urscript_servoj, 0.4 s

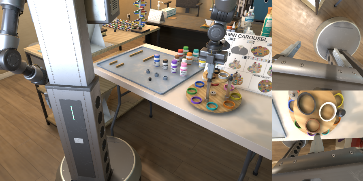R joints 53 116 -124 116 -22 -9 -77, 33 -612 891, 0 0 -100, -41 -91 0, 0. L joints -39 4 -6 91 0 -47 1, 95 248 584, 8 -3 -100, -13 -99 2, 110. Torso joints 836. Base. Camera -934 -457 1373, 84 17 -51, 18 -98 -3
servoj([0.9295, 2.0230, -2.1586, 2.0299, -0.3843, -0.1628, -1.3523]) # right
rq_move(255) # right
servoj([-0.6778, 0.0749, -0.1080, 1.5804, -0.0078, -0.8146, 0.0107]) # left
rq_move(0) # left
set_torso([0.836])
set_base([0.000, 0.000, 0.0000])

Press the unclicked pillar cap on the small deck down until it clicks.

servoj([0.9717, 1.9822, -2.2209, 1.9828, -0.3596, -0.1573, -1.3550]) # right
servoj([-0.6809, 0.0728, -0.1170, 1.5930, 0.0101, -0.8258, 0.0022]) # left
set_torso([0.835])
